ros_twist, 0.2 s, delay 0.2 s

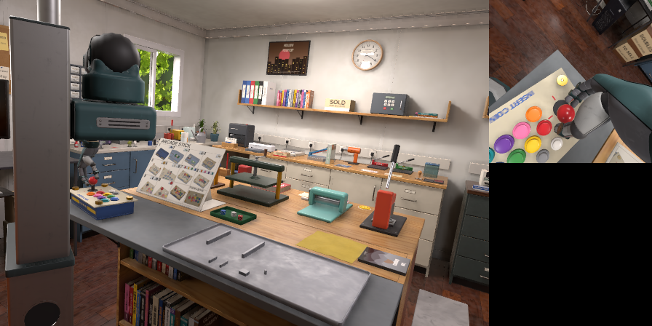R 121 587 107, 26 -54 -80, -34 73 -60, 45, tips 15 17 125, 24 77 125, 7 77 126. Base. Camera -138 -836 452, 58 80 -16, 82 -57 9

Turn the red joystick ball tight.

twist: {linear: {x: -0.006, y: -0.008, z: -0.001}, angular: {x: 0.02, y: -0.01, z: 2.07}}
gripper: {position: 0.045}
thumb: {thumb_x: 0.000, thumb_y: 0.000, thumb_z: 0.000}
index: {index_x: 0.000, index_y: 0.000, index_z: 0.000}
middle: {middle_x: 0.000, middle_y: 0.000, middle_z: 0.000}
cmd_vel: {linear: {x: 0.000, y: 0.000}, angular: {z: 0.00}}
